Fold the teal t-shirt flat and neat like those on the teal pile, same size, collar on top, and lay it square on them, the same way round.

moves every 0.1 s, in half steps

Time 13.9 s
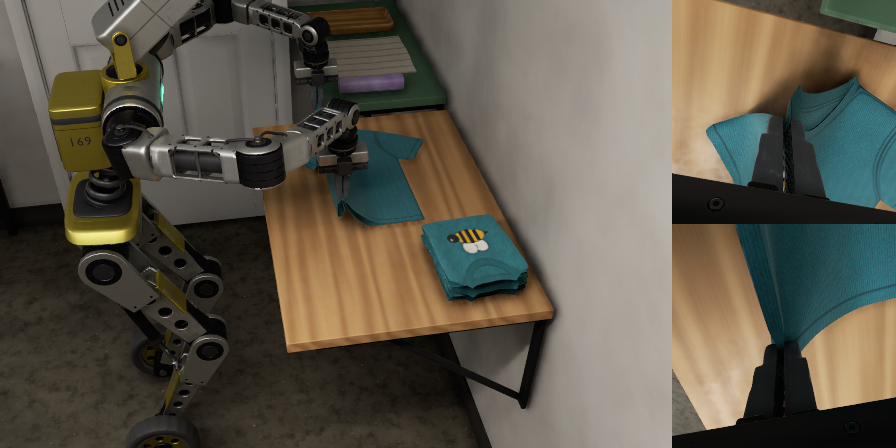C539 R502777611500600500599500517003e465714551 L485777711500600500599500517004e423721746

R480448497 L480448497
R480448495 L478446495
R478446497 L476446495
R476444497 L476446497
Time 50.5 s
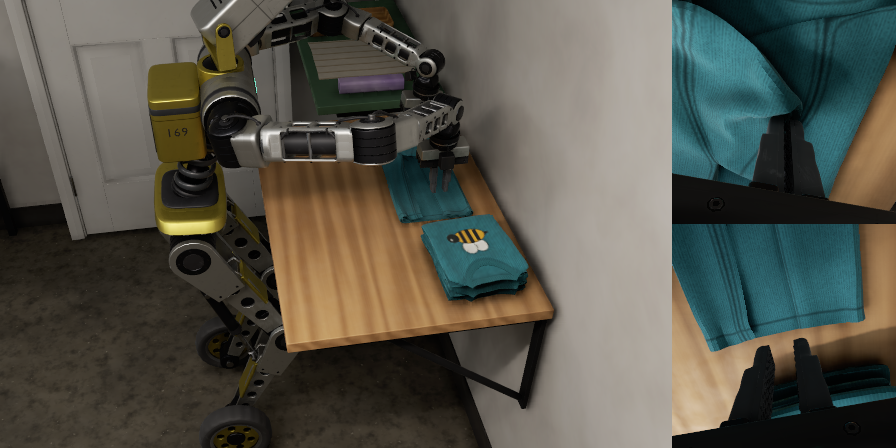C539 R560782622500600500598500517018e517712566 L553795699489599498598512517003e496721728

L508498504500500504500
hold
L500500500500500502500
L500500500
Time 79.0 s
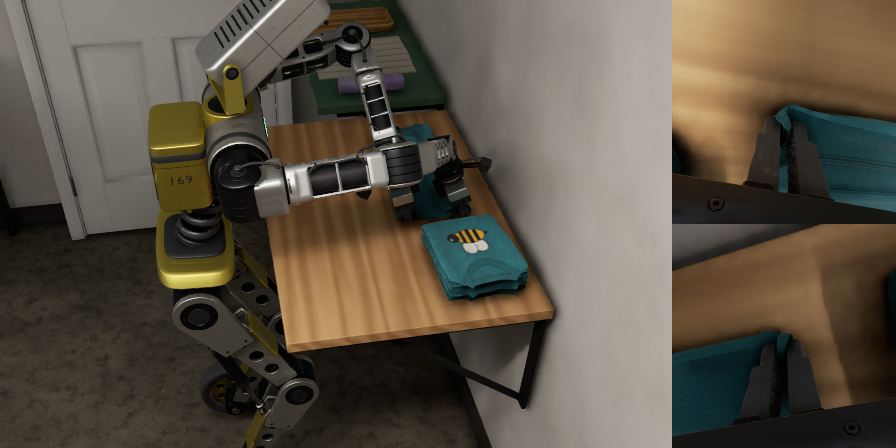C539 R577801626535592517518511402007e530719558 L542801619524596515483489598008e509713670

R502498496498502500497 L502496498498500500497
R504488496 L504486496
R508480494498500500500 L506478496496498500497e496482502
R508472494498498498500 L506472494
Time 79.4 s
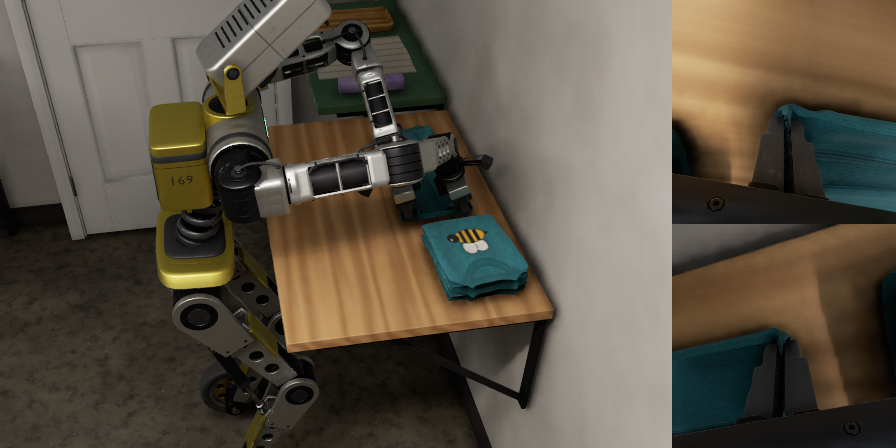C539 R578798625535592516517510402004e530718557 L543799618524596513482491598003e508711671

R508470492498498498497 L506470492496500500500
R508470490 L508470490494500498504
R510468488498500498500 L510468488494498498500
R511468484498500498504 L511466482494498498500
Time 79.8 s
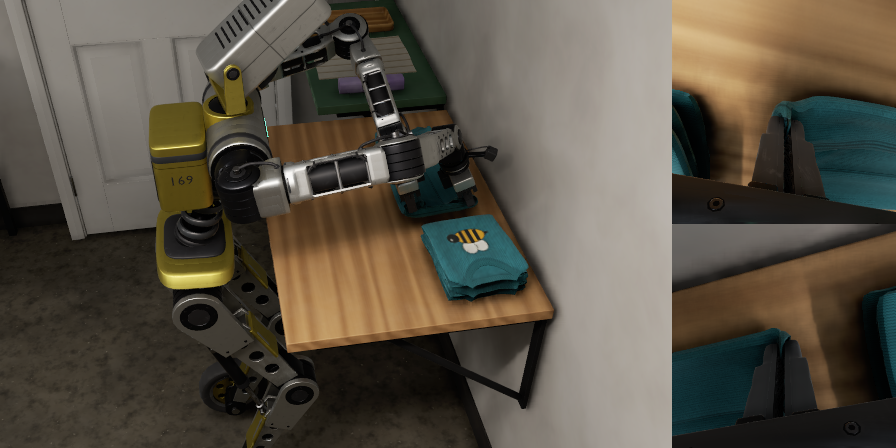C539 R580792623536592515518509402004e530714555 L544793617525596510482494598004e507708672

R511468480 L511468478494500500500
R513468478498498498500 L513468476494500500500
R515468475 L515470473494498498500
R515468473498500498500 L515470469494500498500
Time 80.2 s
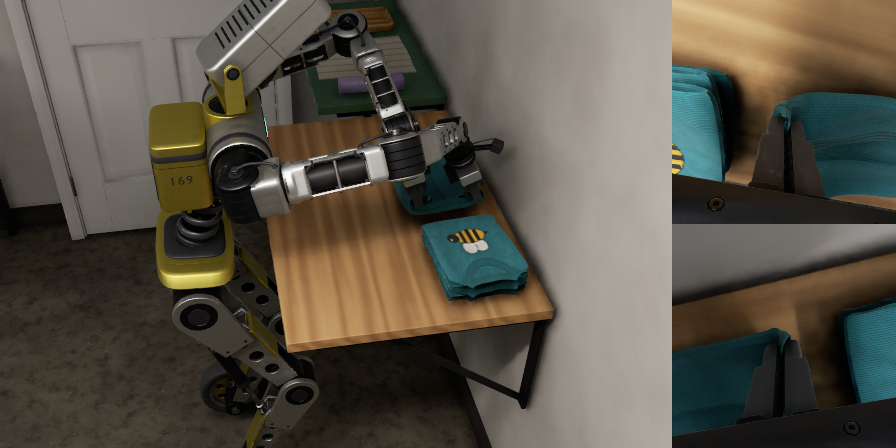C539 R583784618538592514519507402004e529710550 L547784611526596505481500598004e507706670

R517472467498500498500 L515472467494500498500
R517472465498498498500e497478474 L517472463492498498500
R518476461498498498500 L518476459492498498500
R518478459498500496500 L516480457492500498500e505496470
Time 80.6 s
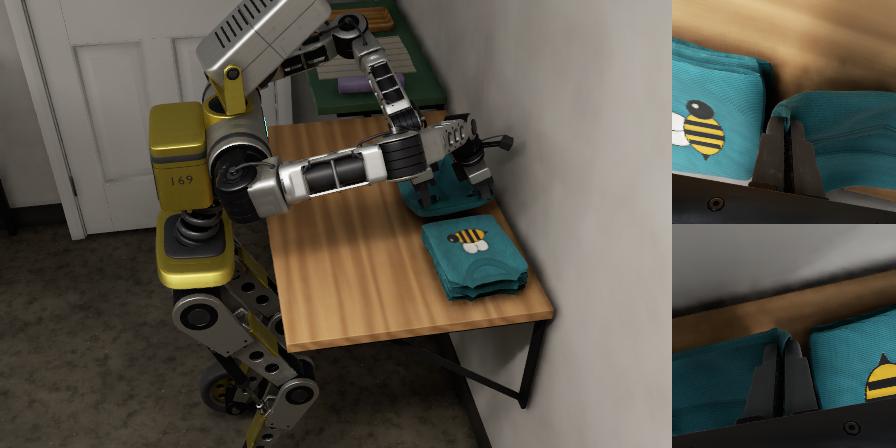C539 R586778610539591513520506402004e529706544 L551778603527596501480505598004e508705666

R516484457 L516484455492500498500e505498468
R518484455498500498500 L518484453492498498500e505502466
R518490453496498498500 L516490453492498498500e505504466
R516494453 L516494453492500498500
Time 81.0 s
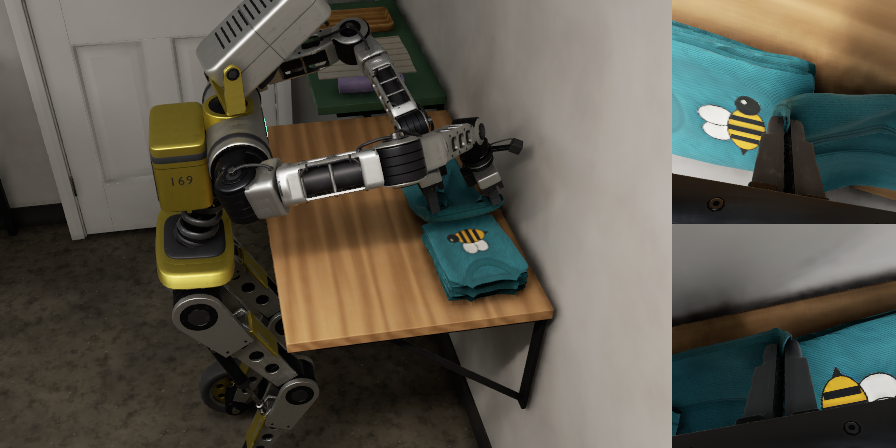C539 R590775600541591512520503402004e528704537 L555775592529596496479511597003e509705658

R516496453498498498500 L516496451492500498500
R514498453498500496500 L514498451492500498500
R514502453498500496500 L514502451494498498500
R514506455 L512506452494498498500
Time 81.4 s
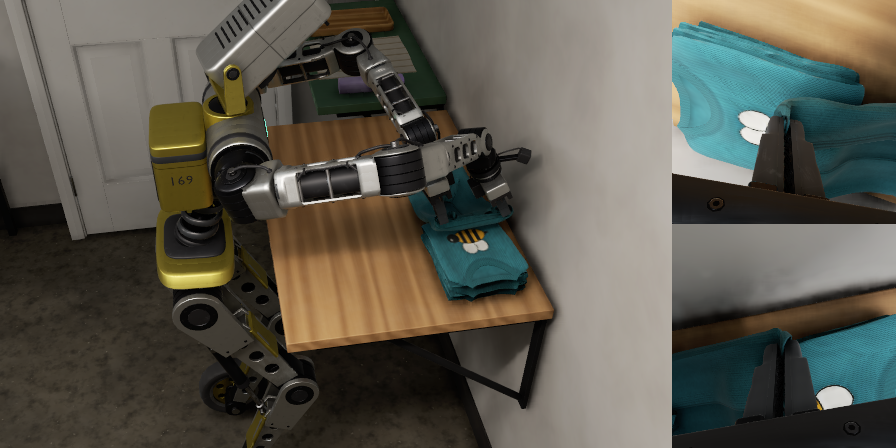C539 R593774591543590511521502402004e527704529 L558775583530595491479515597003e510708650

R512510454498498498500 L512508454492500498500
R510512456 L510510456492500498500
R508512460498500498500 L510512458494498498500
R507514462496500498500 L508514458494498498500
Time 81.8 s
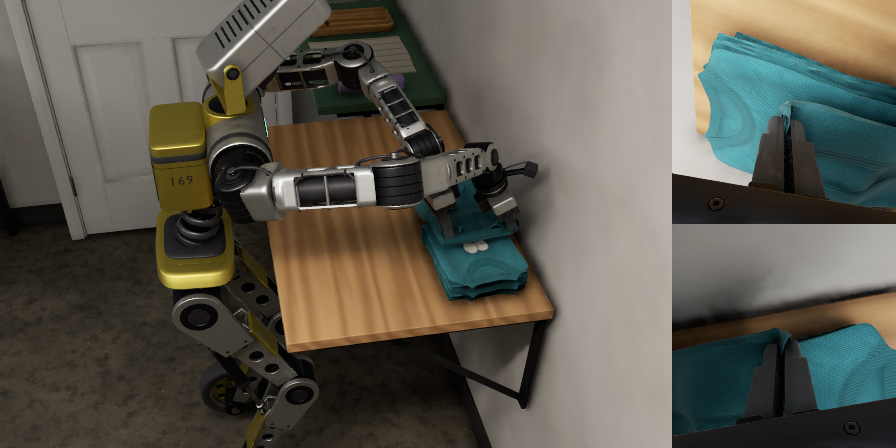C539 R595776581544589510521501402004e526705523 L560777573531594487479520596003e510713642

R507514464 L505516462492500498500e499512468
R505516466498498498500 L505516466
R505516466 L505516468494500500500
R505516470e497520476 L505516468494498500500
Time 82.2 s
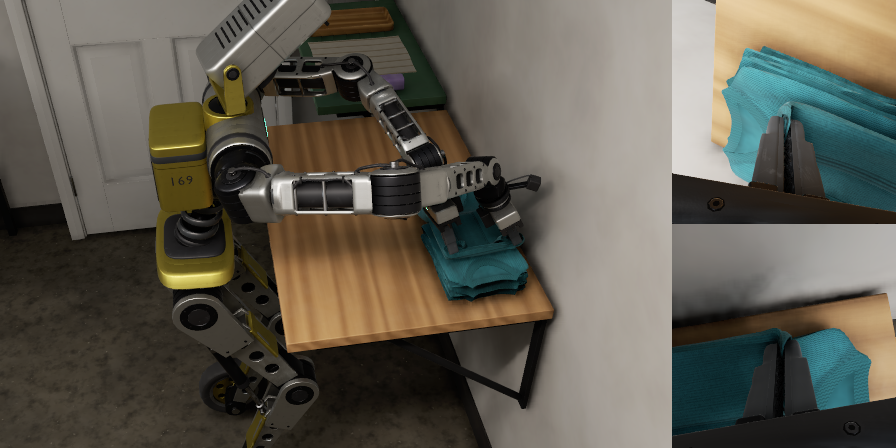C539 R597780572545589509522498403004e525707518 L562781564532593483478525594003e510716635

R505514474498500498500 L505514472494500498500
R503514474 L503514474496500498500
R503514478 L503512478
R503512482 L503512480496500500500
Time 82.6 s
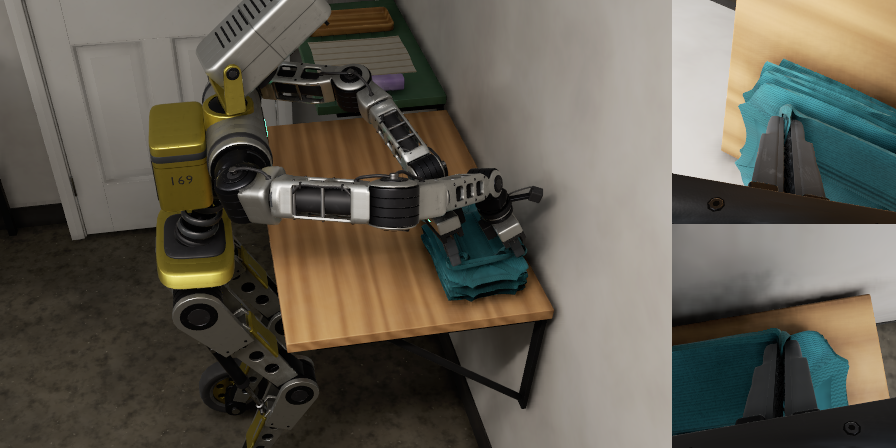C539 R597783567546588508522497403004e524710514 L562783559533592480478528593004e509720630

R502506488 L502508490
L500504496
hold
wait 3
R500502500
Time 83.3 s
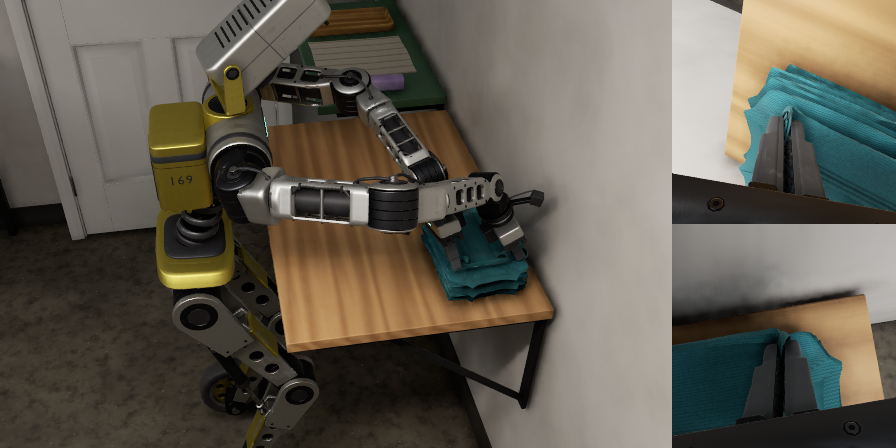C539 R598784565546588508522498403004e524710513 L563784557533592479478529593004e509721629

R498502500500498500500 L498502498498498500500
R496504500 L496504498496498500500
R496504500502498500500 L496504498496498500500
R496504500502498500500 L496504498496498500500
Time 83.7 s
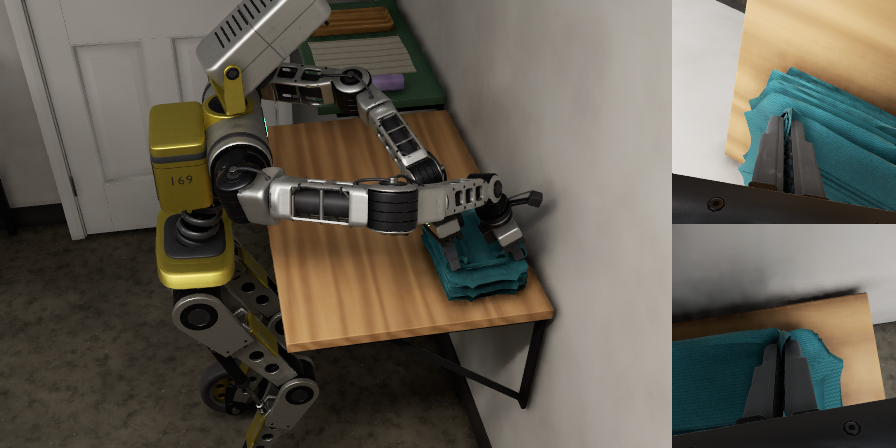C539 R597784565546588509523498403004e524710512 L562784556534591478477531592004e509721630

R496504500502498500500 L496504496496498500500
R496504502502498500500 L496504496496498500500
R496504502502498500500 L496504496496498502500
R496504502502498502500 L496504498496498502500
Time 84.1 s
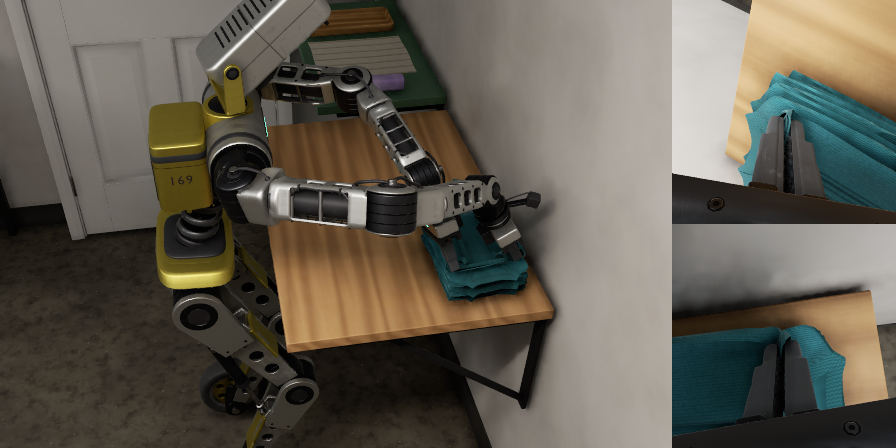C539 R596784566546588511525500403004e523710511 L562785556535591476475534591004e509721631

R498504500502498502500
L496504498498500500500
hold
L498504498
hold
R500502500
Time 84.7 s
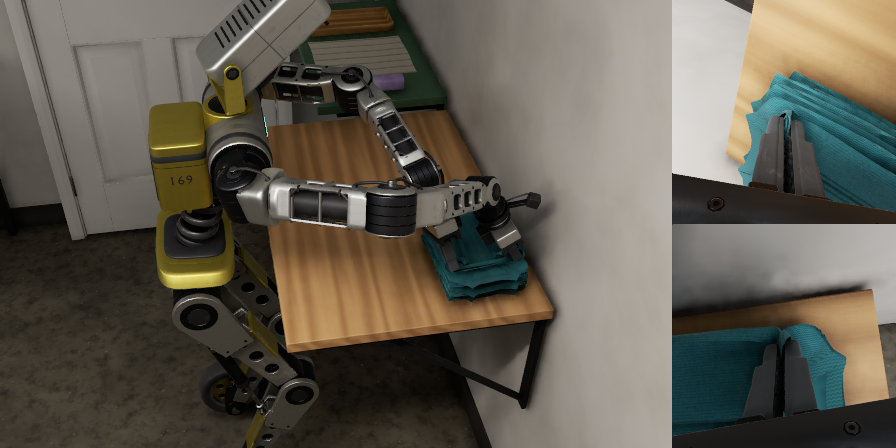C539 R596784566546588513525501403004e523711511 L561785556535590475475535590004e509720632

R500500498 L498502496
R500498496 L498498494498500502500
R500496494 L500496492
R502496494 L500496492496500500500
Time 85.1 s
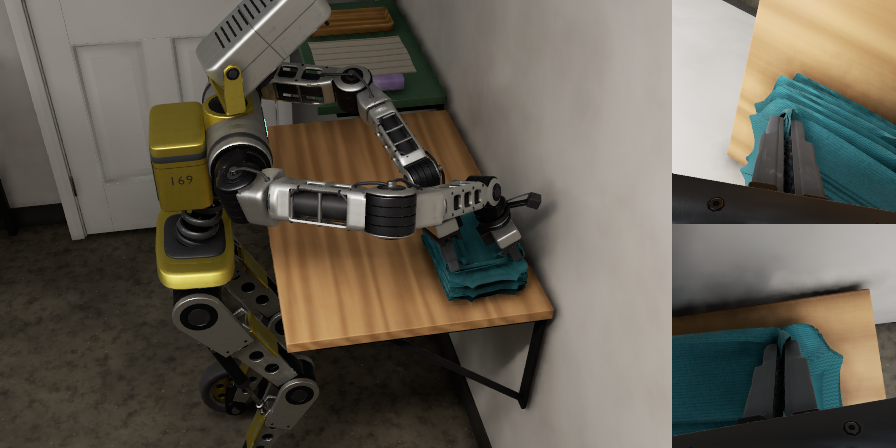C539 R596784565545588513525501403004e523711510 L561784555534590474475536590004e509721632

R502496496 L500496494
hold
hold
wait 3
R500500500500500500526 L500500500500500500527
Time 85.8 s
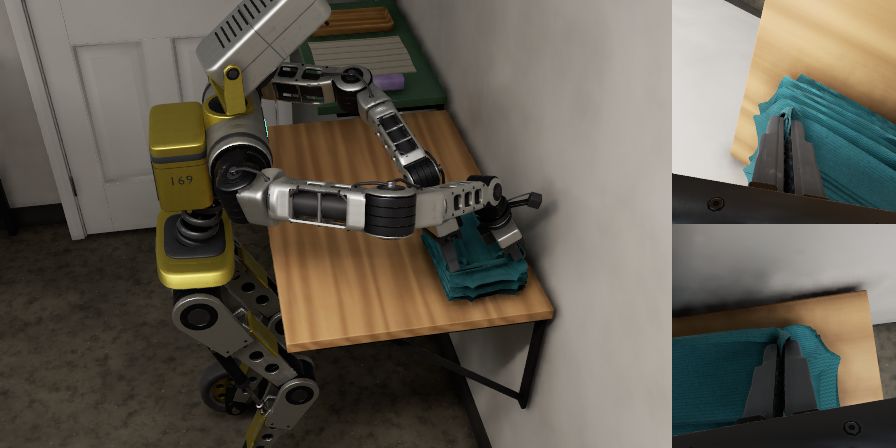C539 R596783564545588513525501403004e523710510 L561784554535590473475537589003e509721632

hold
hold
hold
L500502502
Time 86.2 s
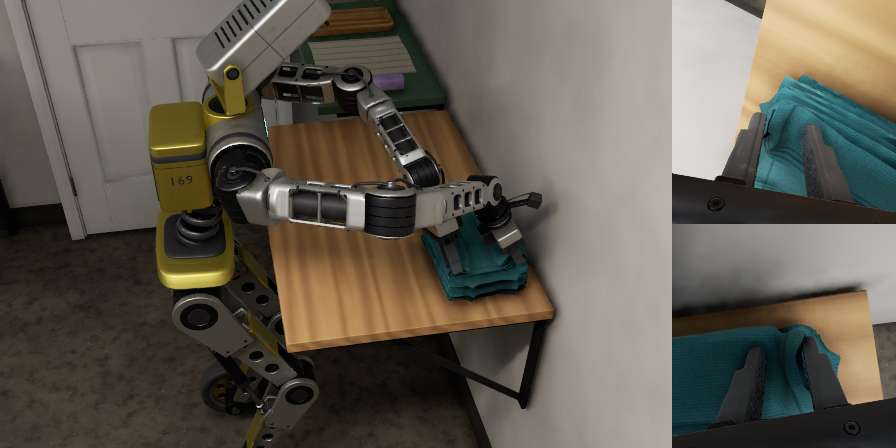C539 R596783564545588513525501403030e523710510 L561783554535590473475537589030e509720632

R500494496 L500494502502500500500
R502486492 L500486500502502500500
R502478492 L500478498502502500500
R500474492498502500500 L500474500
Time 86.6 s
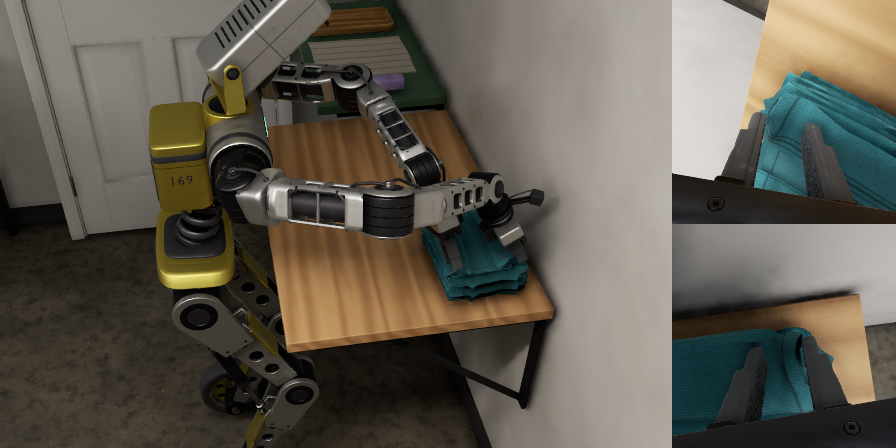C539 R596780563545588512525501403030e522709509 L561780554534590474476536590030e509719632

R498470494 L500470502504500500500
R498468498 L500468506504502500500
R498466504500502500500 L498468508
R496464510498502500500 L498468512504502500500
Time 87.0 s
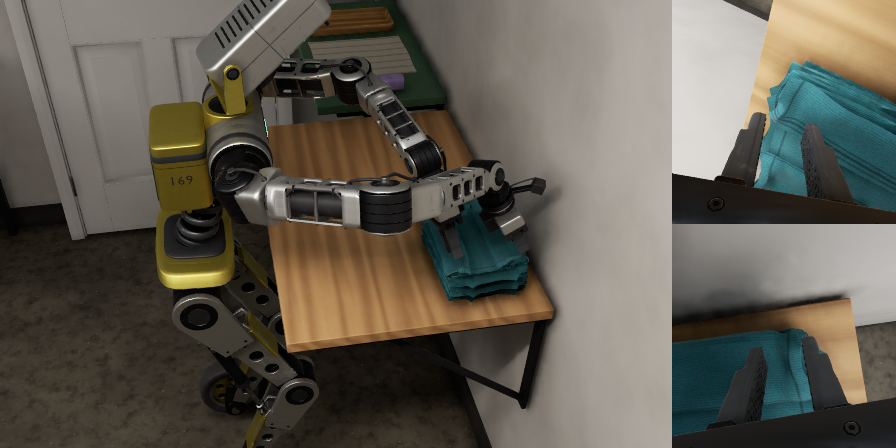C539 R596773562546588511524500403030e521706508 L561774555534591475476534591030e509715632

R493468518 L495468518
R493472524498502500500 L495472522504500500500
R493480528 L495476526504502500500
R491484528 L493482526
